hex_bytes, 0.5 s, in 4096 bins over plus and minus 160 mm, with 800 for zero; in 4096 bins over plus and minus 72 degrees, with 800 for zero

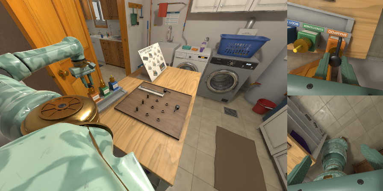R 352 224 21, 0 100 0, 57 0 -82, 110. L -337 318 501, -1 100 1, -58 0 -82, 25. Base. Head 55 39. Camera 484, 0 63 78, 100 0 0

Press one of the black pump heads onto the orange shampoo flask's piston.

8017FB8008008008000007FB7F471A8077F8802DBD800800800800800
